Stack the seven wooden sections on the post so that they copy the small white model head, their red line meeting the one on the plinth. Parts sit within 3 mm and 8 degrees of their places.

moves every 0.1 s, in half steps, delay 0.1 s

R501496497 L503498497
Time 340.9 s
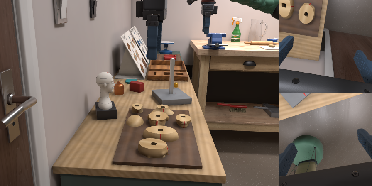C518 R579532594500600500515500599110e694502642 L508530421500600500485500401110e596496331

R504496511 L504508505499500496500
R505496534 L509526520499500490496
R507498565 L513552540498498482500
R507498590e514522510 L516572556497498473497e452530558
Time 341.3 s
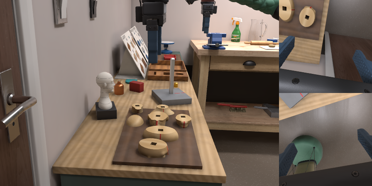C518 R580532601500600500514500599110e696505644 L509535425507600499486500401106e592498335

R508498607e518522511 L520586565496498468500e444536572
R510496613e516522511 L521590569497498465497e442542578
R511496608e511522509 L523590568497498465500
R511496602e506518506 L522588566497498467497
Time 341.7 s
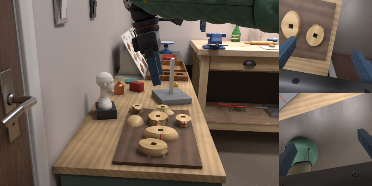C518 R581532624500600499514501599110e702511647 L513554439530595496487500401100e583505348

R508494588e501512504 L523590570497498465500
R507496565e496506501 L521588569497498465497
R504496537 L520588571497498465500
L521588569497498467497
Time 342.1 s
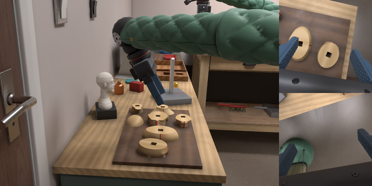C518 R582532639500600499515500599110e704514648 L517573454553585494489500401094e573517363

L520588565498498469500e459580592
L516582556497498473500e466576587
L515572544497498480500e474568574
R504496499 L510558524498498488500e482556552
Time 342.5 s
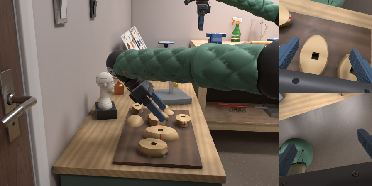C518 R582532639500600500515500599110e704514648 L520591467569572493490500401091e568530377

L504532507e491532530
L504514499
L501500497502500499500
hold
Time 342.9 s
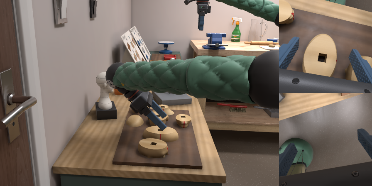C518 R583532639500600500515500599110e704514648 L521595468570571493490500400091e567533379

hold
hold
hold
R504492494 L503494497
hold
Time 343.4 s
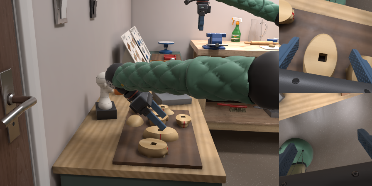C518 R583532639500600500515500599110e704514648 L521595468571571493490500400091e567533379

R503494495 L503494497
hold
hold
L499510498
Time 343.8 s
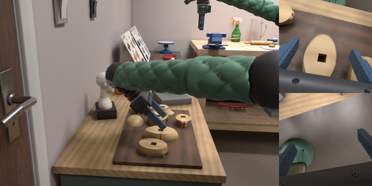C518 R583532639500600500515500599110e704513648 L521595468570571493490500400091e567533379

L498524501
L496538499500498500500
L494542500
L497540497e492528528
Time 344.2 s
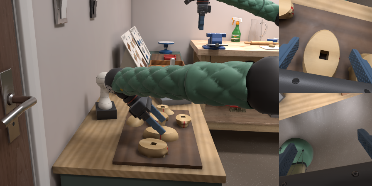C518 R583532639500600500515500599110e704513648 L519602468571570494491500400091e566538380

L499526498
L501510497
L502502499
hold
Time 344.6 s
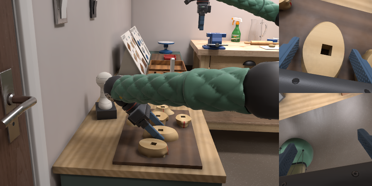C518 R583532639500600500515500599110e704513648 L519606468571571494491500400091e566539381

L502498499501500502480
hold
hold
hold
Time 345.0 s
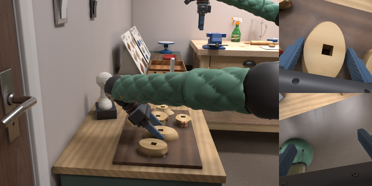C518 R583532639500600500515500599110e704513648 L519606468570571494491500400075e566539381

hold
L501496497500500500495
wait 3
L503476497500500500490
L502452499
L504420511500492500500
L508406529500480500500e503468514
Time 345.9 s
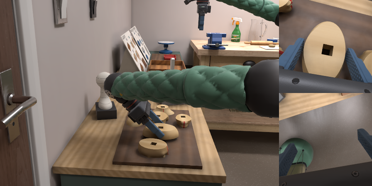C518 R583532639500600500515500599110e704513648 L519600468570571494492500400075e566535380

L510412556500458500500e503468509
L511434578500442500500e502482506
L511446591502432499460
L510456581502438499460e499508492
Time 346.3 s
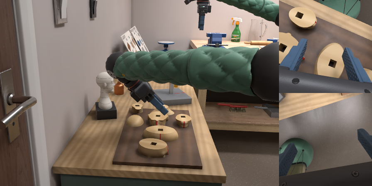C518 R583532639500600500515500599110e704513648 L521584481568571515523499403065e568528377

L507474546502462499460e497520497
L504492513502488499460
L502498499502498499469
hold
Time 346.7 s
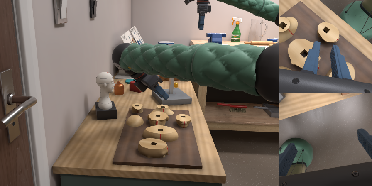C518 R583532639500600500515500599110e704513648 L522580490563571531544500410003e568529375

L503498495500502500540
L503508482500512500540
L501520466500522500540
L497536448500536500540
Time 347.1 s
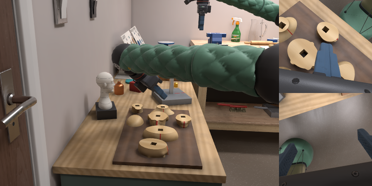C518 R583532639500600500515500599110e704513648 L522581488565571527539500408012e568531375

L497546434500546500540e490532533
L497550429500550500540e490534533
L496544430500548500530e493526530
L496536444500538500500
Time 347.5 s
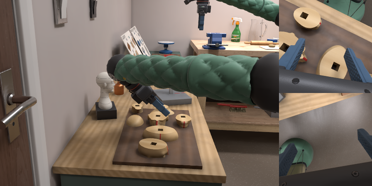C518 R583532639500600500515500599110e704514648 L521592473571571504505500400091e567535377

L497524461500528500500
L499512477
L501502491500506500500
hold
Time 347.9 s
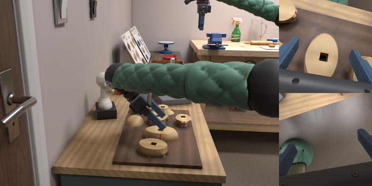C518 R583532639500600500515500599110e704514648 L520596468571571495492500400091e567537378

hold
L499508498
L497520499
L497534499
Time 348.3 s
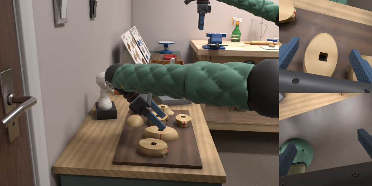C518 R583532639500600500515500599110e704514648 L520597468571571494492500400091e566538379

L497540499
L499536498
L500526500e494520527
L502512499
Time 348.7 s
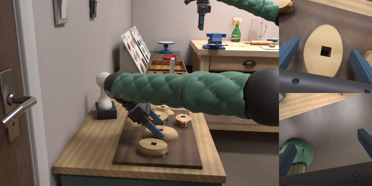C518 R583532639500600500515500599110e704513648 L519605468571570494492500400091e566543380

hold
hold
L501498497500500500480
hold
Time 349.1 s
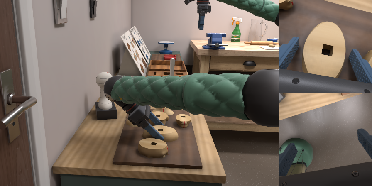C518 R583532639500600500515500599110e704513648 L519606469571571494492500400091e566542380

hold
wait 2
L502496499501500502495
hold
hold
